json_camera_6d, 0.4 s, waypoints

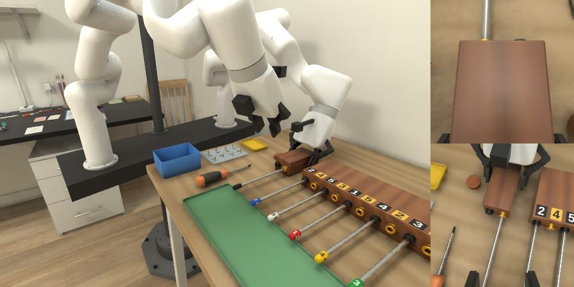R 121 -45 530, 38 63 67, 70 27 -66, 38. L 281 49 728, -40 91 12, -50 -33 80, 76. Camera 371, -3 -92 -40
{"right": {"position": [0.121, -0.045, 0.530], "rotation": [0.599, -0.723, 0.343, 0.704, 0.273, -0.656], "gripper": 0.038}, "left": {"position": [0.281, 0.049, 0.728], "rotation": [-0.764, -0.260, -0.591, -0.503, -0.333, 0.797], "gripper": 0.076}}

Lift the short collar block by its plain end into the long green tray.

{"right": {"position": [0.121, -0.045, 0.531], "rotation": [0.599, -0.723, 0.343, 0.704, 0.273, -0.656], "gripper": 0.038}, "left": {"position": [0.281, 0.049, 0.728], "rotation": [-0.764, -0.260, -0.591, -0.504, -0.332, 0.797], "gripper": 0.040}}
